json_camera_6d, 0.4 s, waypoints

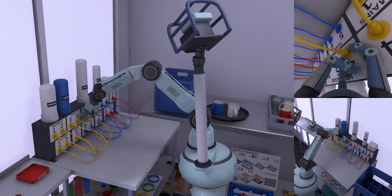R -386 118 1910, -42 63 65, -84 -55 -1, 39, tips 0 28 102, 24 11 146, -25 11 146. Base. Camera 889, 2 -94 -33
{"arm": {"position": [-0.386, 0.118, 1.910], "rotation": [-0.350, 0.551, -0.758, -0.838, -0.545, -0.010], "gripper": 0.039, "thumb": [0.000, 0.028, 0.102], "index": [0.024, 0.011, 0.146], "middle": [-0.025, 0.011, 0.146]}, "base": [0.000, 0.000, 0.000]}

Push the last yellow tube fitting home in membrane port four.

{"arm": {"position": [-0.367, 0.126, 1.909], "rotation": [-0.361, 0.550, -0.753, -0.733, -0.666, -0.136], "gripper": 0.036, "thumb": [0.000, 0.028, 0.102], "index": [0.022, 0.011, 0.145], "middle": [-0.022, 0.010, 0.145]}, "base": [0.000, 0.000, 0.000]}
